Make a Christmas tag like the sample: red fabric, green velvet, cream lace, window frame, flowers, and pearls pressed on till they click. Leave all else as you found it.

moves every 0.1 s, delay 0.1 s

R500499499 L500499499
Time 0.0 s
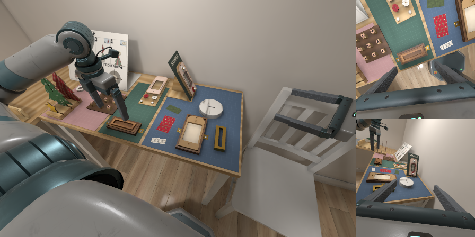C549 R594588348433525569567480572128e642611226 L436604351500600500586500449128e361567325

R500497499 L500497499
R500492499e500493501 L500492499e500490501
R500484499e499485501 L500483498e500483501
R500475498e500477501 L500475498e500475501
R500469498e501473502 L500469498e500470502
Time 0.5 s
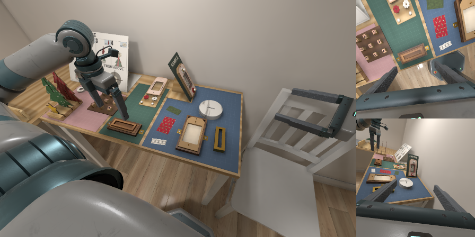C549 R594587348433525569567480572128e642612226 L436603351500600500586500450128e361567325

R500470498e501473502 L500470499e500470502
R500472499e500474502 L500472499e500471501
R500474499e500475501 L500473499e500472500
R500474499e500475501 L500474499e500472500
R500475499e499476501 L500475499e500473500
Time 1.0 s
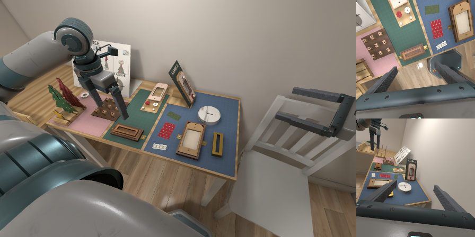C549 R594586348433526569567480572128e642611227 L436602351500600500586500449128e361566325

R500474498e499475501 L500474499e500472500
R500473498e499474501 L500473498e500472500
R500473498e500474501 L500473498e500472500
R500477499e499476500 L500477498e500475500
R500485499e498483499 L500485499e500481499
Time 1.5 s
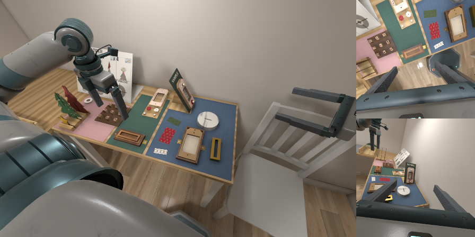C549 R594586348433526569567480572128e642611227 L436602351500600500586500450128e361567325

hold
hold
hold
hold
hold
hold
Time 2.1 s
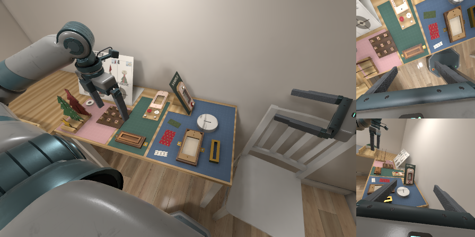C549 R594588348433525569567480572128e641611226 L436604351500600500586500449128e361567324

B498505502
B494515505
R498498499 B490527509
B485538512
B481547516
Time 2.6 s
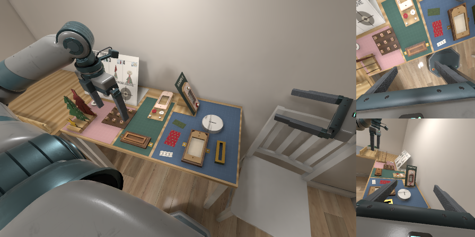C549 R594588348432525569567481572128e642611225 L435603351499600500586501449128e362567325

B479554518
B477558520
B476560520
B476559520
B478556519
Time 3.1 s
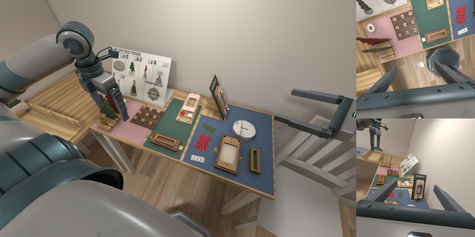C549 R594588348433526569567480572128e645611224 L436604351500600500586500450128e365567325

B480551518
B483545515
B486535512
B490524509
B495512505
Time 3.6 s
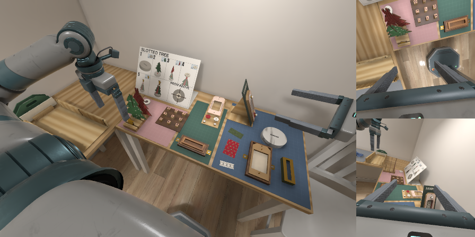C549 R595587348433526569567480572128e644611225 L436604351500600500586499450128e364566325

hold
hold
hold
hold
hold
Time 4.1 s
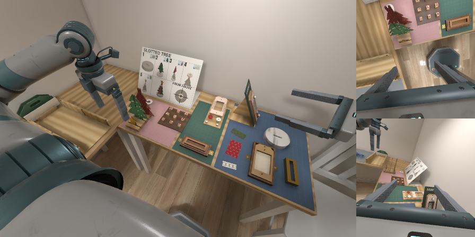C549 R594588348433525569567481572128e641611226 L435603351500600500586500449128e360566325

hold
hold
hold
R498504498498503500495
R495511499496508501485
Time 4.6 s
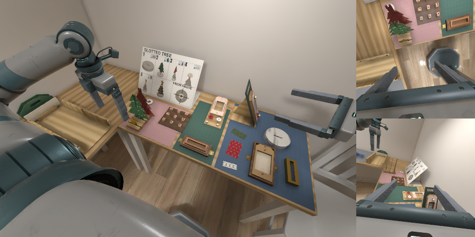C549 R594588348433526569567480572128e641611226 L436604351500600500586500449128e361567324

R490521499492514501500
R488529498489519501487
R486534498487522501500
R485537497486524502488e487518497
R484538497486525502500
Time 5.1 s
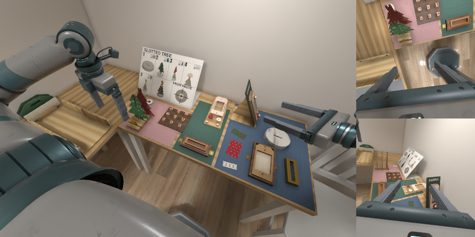C549 R589599348451536579583491555089e641612221 L436604351500600500586500449128e361567325

R485538497486526502488
R485538497486526502500
R486538496485526502488
R486539495485526502500
R486538495485526501488
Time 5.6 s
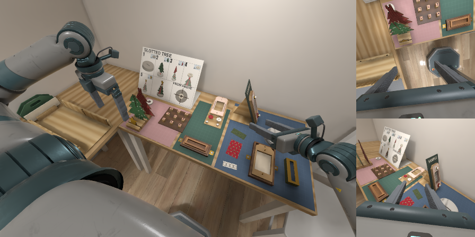C549 R582617347481553583598503520064e629626226 L436604351500600500586500450128e361566325

R485539494485526501500
R484537493485526501487e467512538
R484534493486523501500e501484539
R488529494488520501500e524464541
R492527493489518501489e524462540
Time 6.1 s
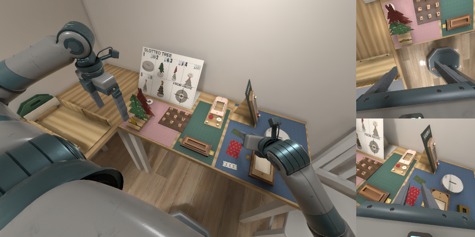C549 R575633345510570571598505482039e615634241 L436604351500600500586500450128e362566325

R491530492488519502500e506474540
R487532491487521502496e489484541
R486531492489519502500e485490534
R489529494491514501500e489492524
R495525496e499491514
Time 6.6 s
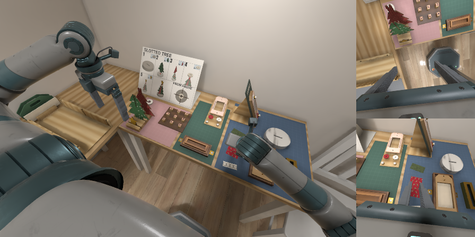C549 R570647342527581553588501453024e617622258 L436604351500600500586500450128e361566324

R499522497e506490507
R501514498e507492503
Re504495501
R500501499500500501500
hold
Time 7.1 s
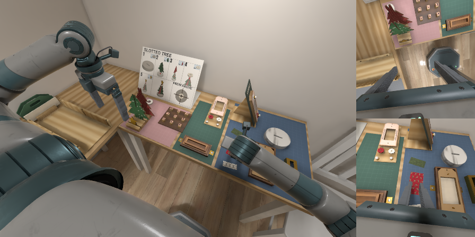C549 R569654341528582549587500450024e618619261 L436603351500600500586500449128e361566324

hold
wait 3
R500498498
hold
R500498498
hold
